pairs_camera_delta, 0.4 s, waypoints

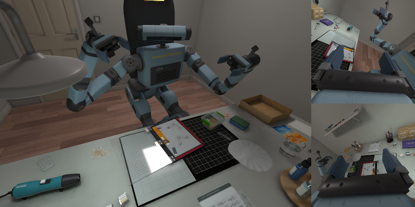R -153 -206 565, 71 50 -50, -70 62 -36, 94. L 365 -191 737, -93 25 -28, -37 -77 53, 94. Camera 595, 2 -83 -56

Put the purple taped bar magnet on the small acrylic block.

R: position x=+53 y=+86 z=+58 rotation rx=+7.9 ry=-9.6 rz=+10.5 grip=-24 | L: position x=+0 y=+1 z=+0
